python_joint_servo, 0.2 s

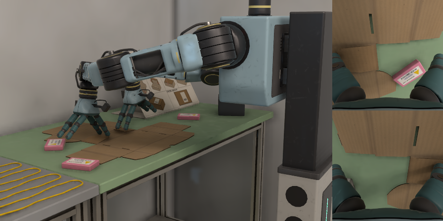R joints 61 9 -52 54 39 -102 -58, 586 -149 21, -1 -18 -98, 1 98 -18, 112, tips 19 -94 113, 19 94 113, -19 95 112, -19 -94 113. L joints 74 14 -82 54 67 -91 -50, 586 145 21, 0 17 -98, 0 98 17, 112, tips 19 94 113, 19 -96 112, -19 -97 111, -19 95 113. Torso joints 735. Base. Camera -430 1225 417, 53 -82 -20, -84 -54 0
right.servo_j([1.065, 0.154, -0.905, 0.936, 0.680, -1.774, -1.015])
right.gripper.move(0.112)
right.move_thumb(0.019, -0.094, 0.113)
right.move_index(0.019, 0.094, 0.113)
right.move_middle(-0.019, 0.095, 0.112)
right.move_ring(-0.019, -0.094, 0.113)
left.servo_j([1.300, 0.251, -1.430, 0.949, 1.177, -1.584, -0.873])
left.gripper.move(0.112)
left.move_thumb(0.019, 0.094, 0.113)
left.move_index(0.019, -0.096, 0.112)
left.move_middle(-0.019, -0.097, 0.111)
left.move_ring(-0.019, 0.095, 0.113)
torso.move(0.735)
base.move(0.000, 0.000, 0.000)

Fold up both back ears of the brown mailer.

right.servo_j([1.079, 0.167, -0.898, 0.986, 0.687, -1.825, -0.999])
right.move_index(0.019, 0.102, 0.103)
left.servo_j([1.338, 0.266, -1.447, 0.988, 1.205, -1.617, -0.855])
left.move_index(0.019, -0.094, 0.113)
left.move_middle(-0.019, -0.100, 0.105)
left.move_ring(-0.019, 0.094, 0.113)
